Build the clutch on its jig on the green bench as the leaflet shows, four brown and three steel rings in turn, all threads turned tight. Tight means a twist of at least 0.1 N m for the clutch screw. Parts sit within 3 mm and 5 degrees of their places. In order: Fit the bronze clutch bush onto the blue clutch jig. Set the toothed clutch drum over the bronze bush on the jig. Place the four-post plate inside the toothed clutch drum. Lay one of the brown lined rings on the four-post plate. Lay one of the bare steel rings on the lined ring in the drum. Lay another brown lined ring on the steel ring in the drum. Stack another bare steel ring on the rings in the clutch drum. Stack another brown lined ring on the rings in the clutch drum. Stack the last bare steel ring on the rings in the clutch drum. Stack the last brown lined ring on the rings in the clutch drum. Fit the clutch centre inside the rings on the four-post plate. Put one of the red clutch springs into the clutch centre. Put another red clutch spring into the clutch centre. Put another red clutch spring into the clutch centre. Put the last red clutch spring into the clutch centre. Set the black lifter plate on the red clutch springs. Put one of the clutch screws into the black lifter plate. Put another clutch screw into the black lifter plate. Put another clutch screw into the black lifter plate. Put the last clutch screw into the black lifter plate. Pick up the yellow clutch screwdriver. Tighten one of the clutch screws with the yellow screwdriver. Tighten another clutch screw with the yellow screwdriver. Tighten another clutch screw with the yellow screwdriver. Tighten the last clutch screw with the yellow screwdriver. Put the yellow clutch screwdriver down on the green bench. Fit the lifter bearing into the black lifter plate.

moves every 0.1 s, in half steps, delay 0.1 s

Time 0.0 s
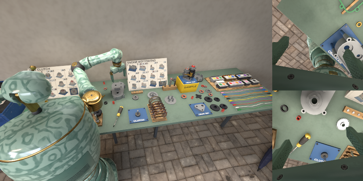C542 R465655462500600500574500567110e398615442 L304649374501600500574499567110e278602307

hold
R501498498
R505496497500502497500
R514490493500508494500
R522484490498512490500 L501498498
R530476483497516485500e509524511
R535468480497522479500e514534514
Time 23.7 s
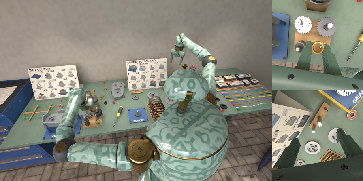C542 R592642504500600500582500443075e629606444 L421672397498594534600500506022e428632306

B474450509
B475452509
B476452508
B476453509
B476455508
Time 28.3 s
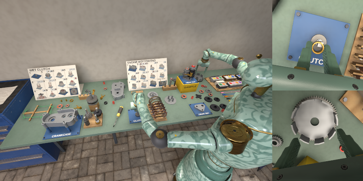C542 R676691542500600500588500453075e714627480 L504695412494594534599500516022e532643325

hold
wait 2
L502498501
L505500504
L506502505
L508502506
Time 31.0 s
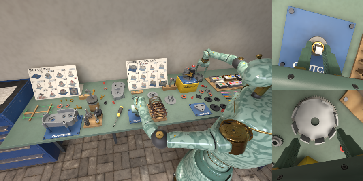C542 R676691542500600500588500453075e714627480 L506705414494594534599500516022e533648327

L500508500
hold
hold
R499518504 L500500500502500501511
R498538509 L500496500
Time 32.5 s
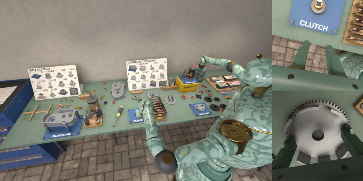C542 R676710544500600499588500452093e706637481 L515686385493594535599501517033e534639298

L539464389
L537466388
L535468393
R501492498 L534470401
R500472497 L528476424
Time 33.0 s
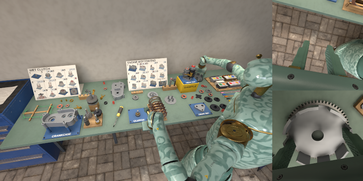C542 R676710545500600499588500453095e706637481 L524677357493594535599501517033e547631271

R500444497 L518484447
R498410499 L508492472
R500386500 L502498488
R498370499
R500364497
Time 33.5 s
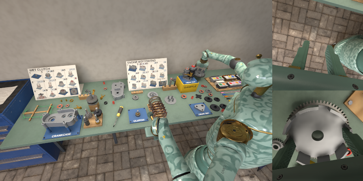C542 R676691545500600500588500453095e710629481 L527674348494594534599500517033e556628261

R500366497
R498366496500500503500
R494366492500498503500
R489366483502494501500
R471380460500484500500
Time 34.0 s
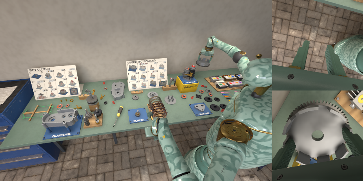C542 R675657544500600500589500454095e708614479 L527674348494594534599500517033e556628261

R452400436500474500500
R436434415500464500500
R428462403500460500500
R424482394500456500500
R423490393500456500500
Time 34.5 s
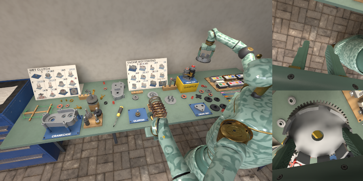C542 R661640525500600500598500480095e711604475 L527674348494594534599500517033e556628261

R421494392500456500500
R420494391500454500500
R420494391500454500500
R421494392499454502500
R421494392499456502500
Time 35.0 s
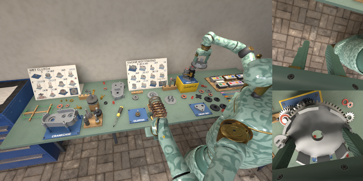C542 R641639497501600501598499519095e710602475 L527674348494594534599500517033e556628261

R421494392500456500500
R421494392502456501500
R421496389500454500500
R421496389500454500500
R420494391500454500500
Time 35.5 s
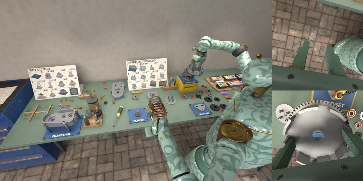C542 R622639470500600501583499556095e696598475 L527674348494594534599500517033e556628261

R421494392500456500500
R421496392500456500500
R422498390500454500500
R423506393500456503500
R434538408499462502500
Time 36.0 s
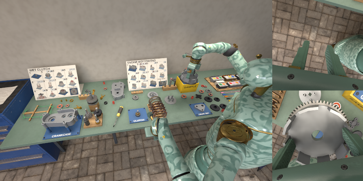C542 R602640442500600502555499583095e672594469 L527674348494594534599500517033e556628261

R448574428500470500500
R471602460500482500500
R487610484
R500590497
R501558498
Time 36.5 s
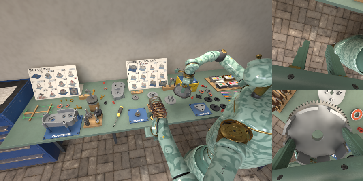C542 R593662430499600501539499592095e657604466 L527674348494594534599500517033e556628261

R501528498
hold
R501496498
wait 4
B500503498
B501508495
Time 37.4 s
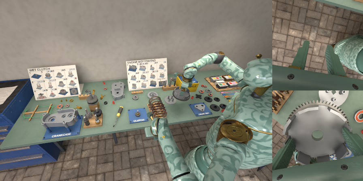C542 R593668430499600501539500592095e656609467 L527674348494594534599500517033e556628261

B503515491
B504521487
B504527482
B505532479
B506537476
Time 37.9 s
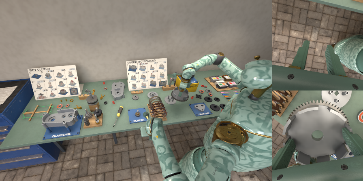C542 R589668428499600501543500590095e654609463 L520674348495594534599500513033e546628261

B508542473
B509546469
B509551467
B510554465
B511557463
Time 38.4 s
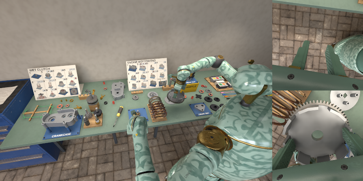C542 R579668423499600501552500586095e646609451 L502674351499594535600500503033e519628261

B511560461
B511561460
B512562459
B512563459
B512564459
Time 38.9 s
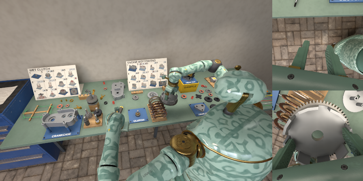C542 R563668417499600501563500578095e634609436 L477674357504594535599500489033e481628266

B512563459
B512561460
B511559461
B511558463
B510554465
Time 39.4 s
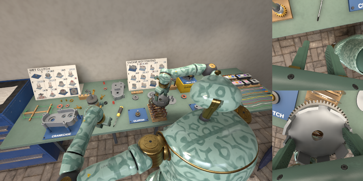C542 R546668414499600501574500567095e620609422 L453674367509594534597500474033e443628276

B509551467
B508547469
B507542473
B507537476
B506532479
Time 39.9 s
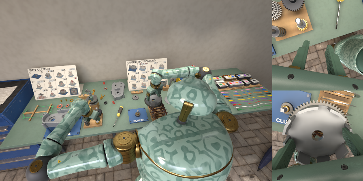C542 R533668413499600501581500558095e606609413 L434674377513594532593500463033e414628288

B505527482
B503521486
B502514491
B501509495
hold
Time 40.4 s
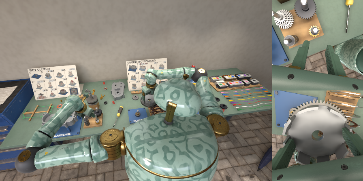C542 R526668414500600501585500553095e600609409 L425675384515594531591500458033e401628296

hold
hold
R501498498
hold
hold
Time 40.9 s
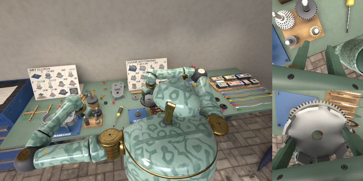C542 R526668414499600501585500553095e599609409 L425674384515594531590500457033e400628296

hold
R481502495
R457512492
R429526488
R417540487
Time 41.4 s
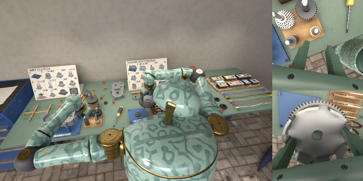C542 R521670413499600501585500553095e595610409 L425674384515594531591500457033e400628296

R434566489
R461582493
R487574497
R498550499
R501524498
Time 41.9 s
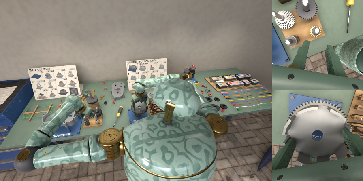C542 R507687411499600501585500553095e580620410 L425674384515594531590500457033e400628296

hold
hold
hold
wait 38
R491484482
R478470464
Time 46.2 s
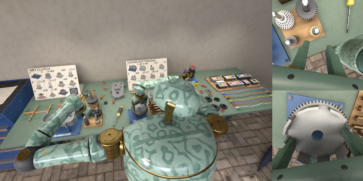C542 R507690411499600501585500553095e580622410 L425674384515594531590500457033e400628296

R461452441501500498500
R450440426
R446434418e440468475
R449436421502502501500
R461450438
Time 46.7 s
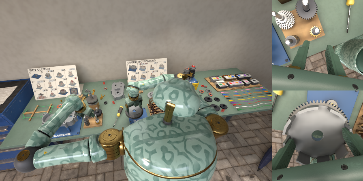C542 R497677394500600502585499553095e570616406 L425674384515594531590500457033e400628296

R474466457
R487482478
hold
hold
hold
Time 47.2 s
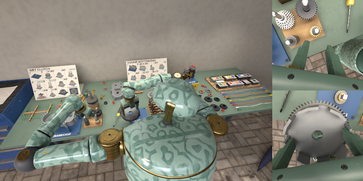C542 R492672386500600502585499552095e563612402 L425674384515594531590500457033e400628296

hold
hold
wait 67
R508504512500514500500
R519514527500530500500
R528524542499546502500
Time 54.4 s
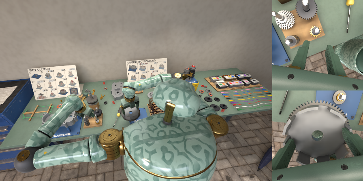C542 R493673388500600502588499547095e563612403 L425674384515594532590500457033e400628296

R533528548499554502500
R533532551500558503500
R534532552502558501500
R536532551500558500500e538534517
R533532548500554500500
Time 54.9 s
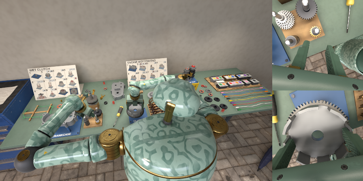C542 R500682401500600502600500499095e572619408 L425674384515594532590500457033e400628296

R521532531502536501500
R510528513502516501500
R502516501
hold
hold
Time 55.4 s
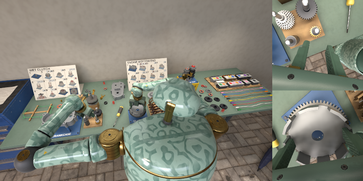C542 R504690407500600502597500477095e577626410 L425674384515594531590500457033e400628296

hold
hold
R501494498
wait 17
R500496500
R502498504
R502498507498500499500
R502498510
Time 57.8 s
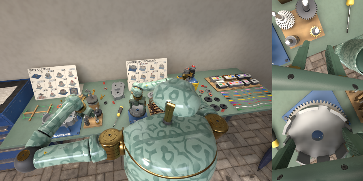C542 R504690408500600502597500477095e577626410 L425674384515594531590500457033e400628296

R502498510497500500500
R501500508
R502500507
R502504501
R501506498
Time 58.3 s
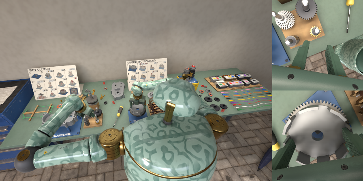C542 R504691410500600500597500477095e577627410 L425674384515594531590500457033e400628296

R501506498
R500506500
R500506500
R501506498
R501506498
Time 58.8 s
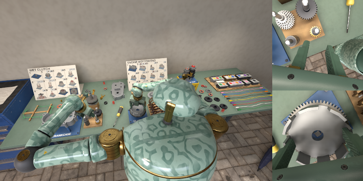C542 R504694410500600500597500477095e577628410 L425674384515594531590500457033e400628296

R501508498
R501508498
R501506498
R501506498
R500506500
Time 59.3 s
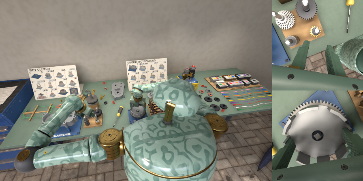C542 R504697410500600500597500477095e577630410 L425674384515594531590500457033e400628296

R500506500
R501506498
R501508498
R501508498
R501506498
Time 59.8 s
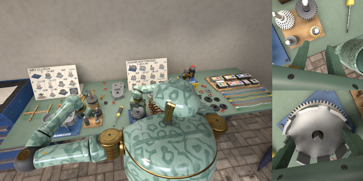C542 R504700410500600500597500477095e577632410 L425674384515594531590500457033e400628296

R501506498
R500506500
R500506500
R501506498
R501504498
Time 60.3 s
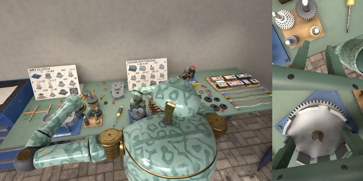C542 R504703410500600500597500477095e576634410 L425674384515594531590500457033e400628296

hold
hold
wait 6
R500500500501502498500
R502500501
R500502503
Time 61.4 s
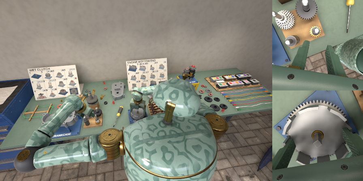C542 R504703410500600500597500476095e576634410 L425674384515594531590500457033e400628296

R499502502
R497502500
hold
R497502497
R501502496
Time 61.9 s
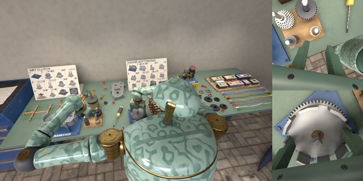C542 R504703410501600500597499476095e576634410 L425674384515594532590500457033e400628296

hold
R503502497
R504502498
R506502500
R504502501
R503502503
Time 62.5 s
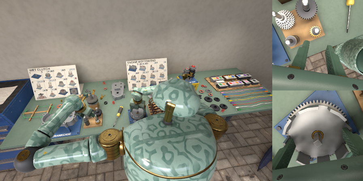C542 R504703410500600500597500476095e576634410 L425674384515594532590500457033e400628296

R502502501
R500502500
hold
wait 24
R500496500
R500490500
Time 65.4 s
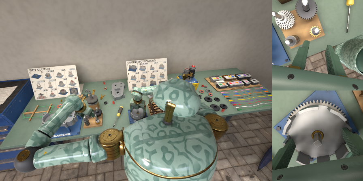C542 R504703410500600500597499476095e576634410 L425674384515594532590500457033e400628296

hold
R501490498
hold
hold
hold
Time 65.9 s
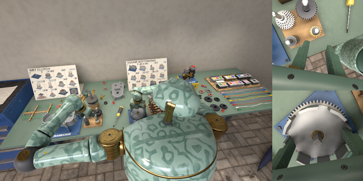C542 R504703410501600500597499476095e576634410 L425674384515594531590500457033e400628296

hold
hold
R498496499500498500500
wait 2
R500498497
hold
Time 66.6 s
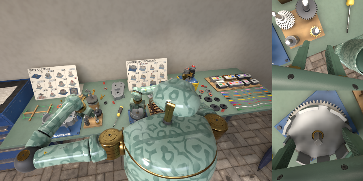C542 R504703410501600500597499477095e576634410 L425674384515594531590500457033e400628296

R501498498
hold
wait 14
R500494500500500500490
R500494500500500500490
R501496498500500500490
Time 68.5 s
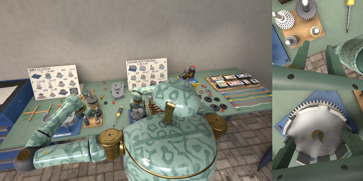C542 R504703410501600500597499477085e576634410 L425674384515594531590500457033e400628296

R501500498500500500497
R501500498
R500482500
R500458497
R501424498
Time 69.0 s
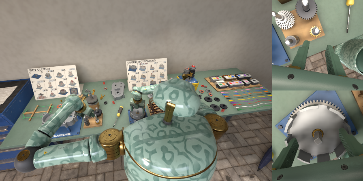C542 R504700410501600500597499477082e576633410 L425674384515594531590500457033e400628296

R503398500e511444499
R524392512500504500500
R550404524500510500500
R579436540499516502500
R598468551499520502494
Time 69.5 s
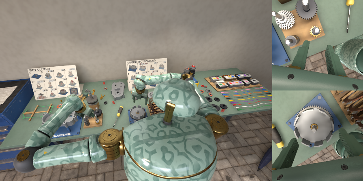C542 R511677414500600501596500473082e582619410 L425674384515594532590500457033e400628296

R610490559500522500500
R612498560498522499500
R612500560498522499500
R613500558500520500500
R610500559501520498500e582506483
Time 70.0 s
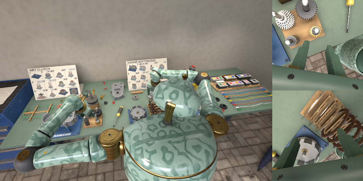C542 R538675429500600500589500455076e607616410 L425674384515594532590500457033e400628296

R610500559501522498500e574508481
R610500559498522499500
R610498559500522500500
R609506557500520500500
R603520555501520498500
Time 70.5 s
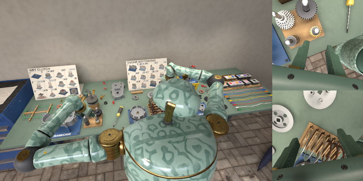C542 R567675445499600500579500439076e626618404 L425674384515594532590500457033e400628296

R576552540501514498500
R543584523501508498500
R516584509
R504562501
R500532500
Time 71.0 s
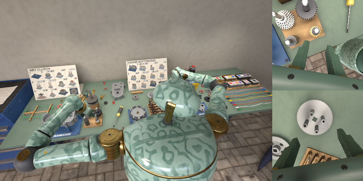C542 R580691453500600500573500432076e633625402 L425674384515594531590500457033e400628296

R498512499
hold
hold
R502518507
R504538514500498500500
